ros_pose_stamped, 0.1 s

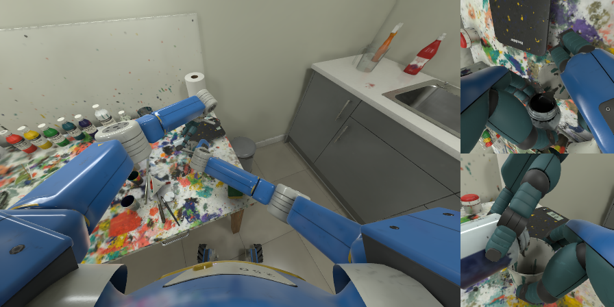R 613 178 55, 30 57 -76, 88 -47 0, 51, tips 15 14 125, 21 81 126, 4 79 125. L 601 217 125, -68 49 -54, -73 -37 58, 46, tips 15 -14 125, 21 -75 125, 4 -76 126. Base. Head 0 52. Camera 130 1 651, 61 0 -79, 0 -100 0
right_pose: {position: {x: 0.6129, y: 0.1775, z: 0.0553}, orientation: {x: -0.804, y: -0.485, z: -0.294, w: 0.176}}
right_gripper: {position: 0.0514}
right_thumb: {thumb_x: 0.0147, thumb_y: 0.0136, thumb_z: 0.1246}
right_index: {index_x: 0.0210, index_y: 0.0810, index_z: 0.1255}
right_middle: {middle_x: 0.0040, middle_y: 0.0791, middle_z: 0.1253}
left_pose: {position: {x: 0.6010, y: 0.2172, z: 0.1246}, orientation: {x: 0.677, y: -0.560, z: -0.476, w: 0.034}}
left_gripper: {position: 0.0461}
left_thumb: {thumb_x: 0.0148, thumb_y: -0.0145, thumb_z: 0.1246}
left_index: {index_x: 0.0210, index_y: -0.0752, index_z: 0.1254}
left_middle: {middle_x: 0.0038, middle_y: -0.0759, middle_z: 0.1256}
base: {forward: 0.0000, left: 0.0000, turn_left: 0.000}
head: {pan: -0.002, tilt: 0.906}

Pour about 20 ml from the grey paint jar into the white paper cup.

right_pose: {position: {x: 0.6128, y: 0.1777, z: 0.0552}, orientation: {x: -0.804, y: -0.485, z: -0.294, w: 0.176}}
right_gripper: {position: 0.0492}
right_thumb: {thumb_x: 0.0147, thumb_y: 0.0153, thumb_z: 0.1245}
right_index: {index_x: 0.0210, index_y: 0.0798, index_z: 0.1255}
right_middle: {middle_x: 0.0040, middle_y: 0.0786, middle_z: 0.1247}
left_pose: {position: {x: 0.6023, y: 0.2158, z: 0.1261}, orientation: {x: 0.670, y: -0.542, z: -0.506, w: 0.017}}
left_gripper: {position: 0.0316}
left_thumb: {thumb_x: 0.0161, thumb_y: -0.0252, thumb_z: 0.1235}
left_index: {index_x: 0.0204, index_y: -0.0690, index_z: 0.1249}
left_middle: {middle_x: 0.0041, middle_y: -0.0721, middle_z: 0.1249}
head: {pan: -0.003, tilt: 0.907}
